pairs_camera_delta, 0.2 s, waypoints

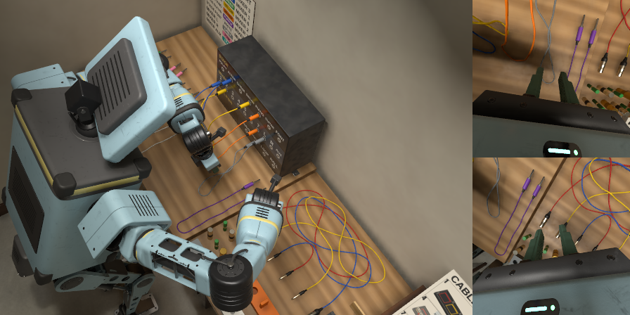R 83 163 1498, 3 19 98, 97 22 -7, 30. L -81 27 1615, 19 39 90, 50 75 -43, 30. Base. Camera 1519, 5 -54 -84

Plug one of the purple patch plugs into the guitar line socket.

R: position x=+0 y=+0 z=+0 | L: position x=+51 y=+29 z=+9 rotation rx=+2.9 ry=+4.9 rz=-2.4
